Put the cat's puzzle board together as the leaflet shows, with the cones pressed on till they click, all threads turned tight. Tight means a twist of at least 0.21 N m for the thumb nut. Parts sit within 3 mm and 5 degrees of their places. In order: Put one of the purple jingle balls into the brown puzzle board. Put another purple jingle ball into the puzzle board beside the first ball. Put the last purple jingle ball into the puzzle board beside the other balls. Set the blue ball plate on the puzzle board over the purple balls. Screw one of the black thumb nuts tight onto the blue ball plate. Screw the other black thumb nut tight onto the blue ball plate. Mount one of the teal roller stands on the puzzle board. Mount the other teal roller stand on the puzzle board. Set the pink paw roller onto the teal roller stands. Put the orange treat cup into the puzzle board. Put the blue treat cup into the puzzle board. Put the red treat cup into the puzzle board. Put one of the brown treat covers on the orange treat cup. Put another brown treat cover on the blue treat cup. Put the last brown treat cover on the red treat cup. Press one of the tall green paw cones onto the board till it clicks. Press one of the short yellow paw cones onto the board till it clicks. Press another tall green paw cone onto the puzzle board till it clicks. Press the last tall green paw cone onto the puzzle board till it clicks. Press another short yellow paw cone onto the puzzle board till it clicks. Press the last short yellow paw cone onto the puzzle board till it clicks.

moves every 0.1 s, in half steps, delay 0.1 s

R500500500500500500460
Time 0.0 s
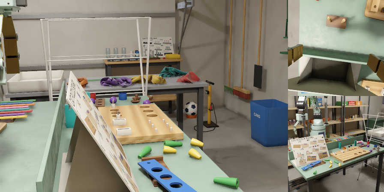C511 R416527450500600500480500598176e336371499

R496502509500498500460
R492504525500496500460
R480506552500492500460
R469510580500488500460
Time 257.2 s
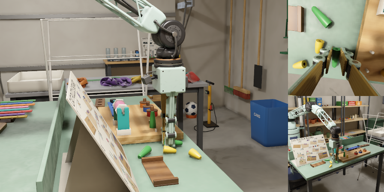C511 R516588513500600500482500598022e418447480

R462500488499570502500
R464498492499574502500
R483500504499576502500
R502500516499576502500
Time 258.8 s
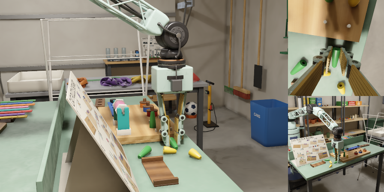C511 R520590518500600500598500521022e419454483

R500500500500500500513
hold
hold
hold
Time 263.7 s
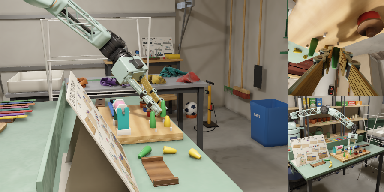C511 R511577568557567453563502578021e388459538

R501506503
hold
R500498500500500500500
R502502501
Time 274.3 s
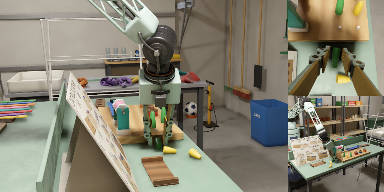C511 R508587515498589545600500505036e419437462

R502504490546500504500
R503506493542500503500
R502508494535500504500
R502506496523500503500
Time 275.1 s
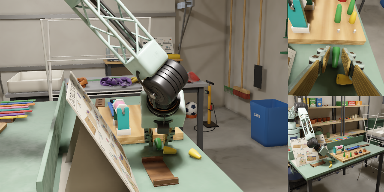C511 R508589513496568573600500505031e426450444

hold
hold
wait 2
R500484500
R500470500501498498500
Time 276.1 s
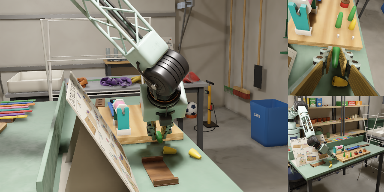C511 R509582514496568573598490515021e425446444

R508494516507448447500
R510496517509448447500
R510496517509450447500
R510496517509450447500
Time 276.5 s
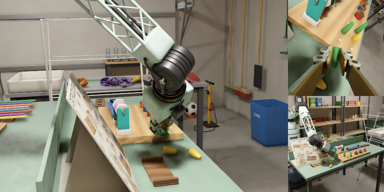C511 R511580517493568573576456548021e426448446

R508494516509450447500
R511492515509448447500
R510494517509448447500
R510496517510450446500
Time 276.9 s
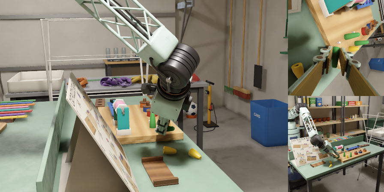C511 R513579521491567573531432566021e427452448

R510496517512450446500
R509494515511450448500
R510494517511450448500
R510494517512450446500
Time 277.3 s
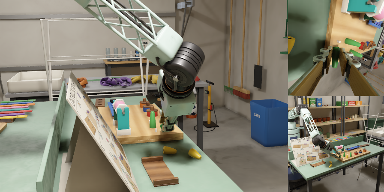C511 R516578524489567574477426563021e427455450

R510496517512450446500
R508496516512450446500
R510494517512450446500
R510494517513450447500
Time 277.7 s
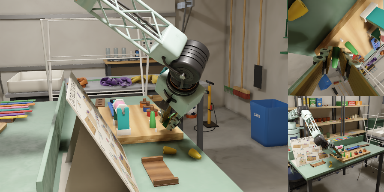C511 R518577528488566574429442541021e428459452

R510494517513450447500
R511496515513450447500
R509498515513452447500
R508500512514456452500
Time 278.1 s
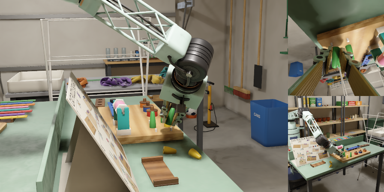C511 R520576531486566574404474505021e429465454

R507508509509470467500
R504516506504486484500
R500516504502496494500
hold
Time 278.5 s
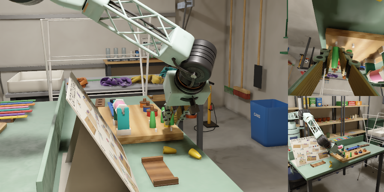C511 R521577533485566574402499481021e430469455

hold
hold
hold
R502504501500498500500
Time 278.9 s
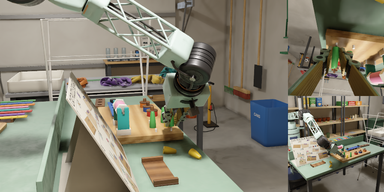C511 R521578533485565574402500481021e430469455

R503510499497498501500
R503516499499498502500
R500518500
R499522502
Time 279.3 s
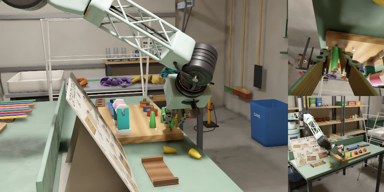C511 R522580533484566573402499479021e430473455

R498522504
R498516504
R500520506
hold
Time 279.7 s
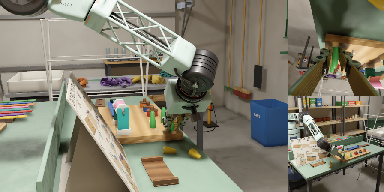C511 R522582533484565574402499479021e430476455

hold
R498512504
R498506504
R499500502
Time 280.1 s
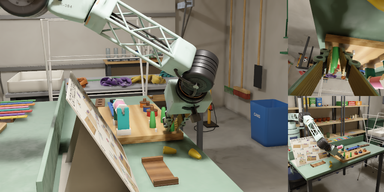C511 R522583533484565574402499479021e430476455

R499494502
R499492502
hold
hold
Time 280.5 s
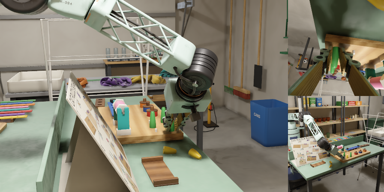C511 R522582533484566573402499479021e430475455

R499492502501500498510
hold
hold
R501502498
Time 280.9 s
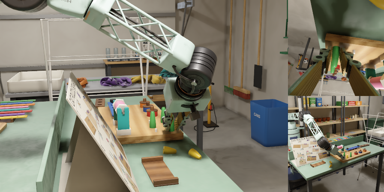C511 R522581534485566573402500480029e430473455

hold
hold
hold
R503488488
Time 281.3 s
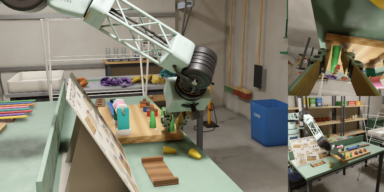C511 R522582533485566573402500479032e430473455

R505476474500498500512
R507466457498494495500
R505468452494490489500
R500472454486476472500
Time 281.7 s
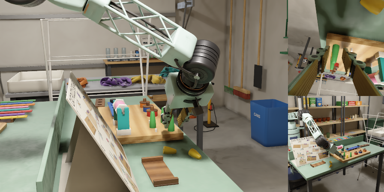C511 R523577527485567572403502477043e430470452

R495480459476462459500
R491486464471452455500
R490488461468448456500
R489488459468446458500
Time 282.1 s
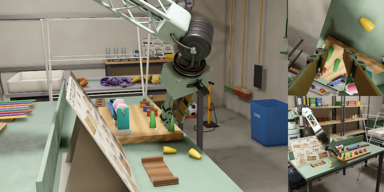C511 R521573518488581558416523450044e427455453

R488486460466444462500
R489488463465444466500
R492488462463442469500
R490488461461440473500
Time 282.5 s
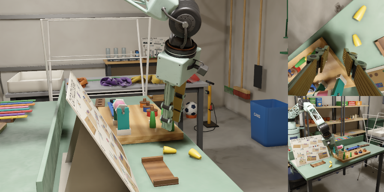C511 R519571510493593535450527418044e422441459

R489488463462440477500
R491492466460440481500
R492496468462444486500
R496514479473464493500
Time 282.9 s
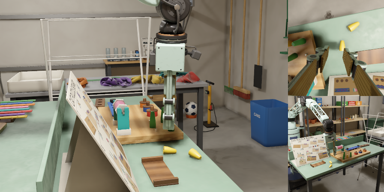C511 R516568502498600510494509401044e416432467

R498528488
R498524495494498500500
hold
hold
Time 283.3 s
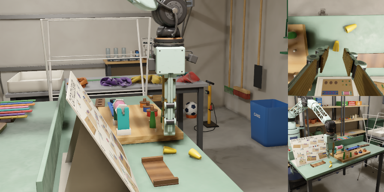C511 R516573499499600501505501400044e416433471

hold
hold
hold
R500512500500500500493
R500524500
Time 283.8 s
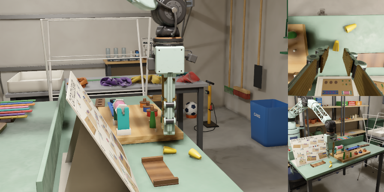C511 R516572499499600500504500400044e416433471

R502542501498498499500
R502552501
R502556501
R500552500501500498500
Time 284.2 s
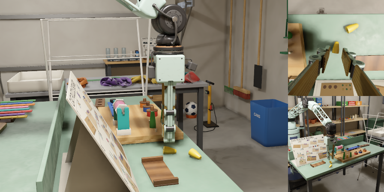C511 R516580500499600500505500400037e417438472

R500540500
R500528500
R500516500
hold
